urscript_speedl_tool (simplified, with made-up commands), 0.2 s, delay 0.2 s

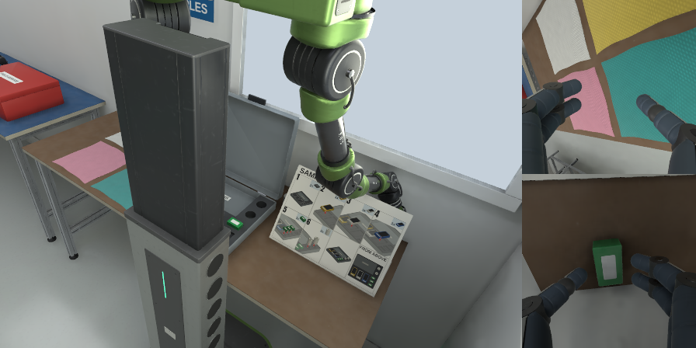R 556 941 970, -1 99 13, -85 -8 53, 48, tips 0 -33 145, 12 32 147, -12 32 147. L -410 796 1236, -26 81 52, 39 59 -71, 60, tips 0 39 146, 12 -38 147, -12 -38 147. Base. Camera 982, 5 59 81, 100 -9 0

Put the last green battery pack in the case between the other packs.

right: speedl(in_tool([-0.003, 0.001, 0.006, 0.00, 0.00, 0.00]), a=5)
right: rq_move(158)
right: set_thumb([0.000, 0.000, 0.000])
right: set_index([0.000, 0.000, 0.000])
right: set_middle([0.000, 0.000, 0.000])
left: speedl(in_tool([0.000, 0.000, 0.000, 0.00, 0.00, 0.00]), a=5)
left: rq_move(134)
left: set_thumb([0.000, 0.000, 0.000])
left: set_index([0.000, 0.000, 0.000])
left: set_middle([0.000, 0.000, 0.000])
set_base([0.000, 0.000, 0.00])
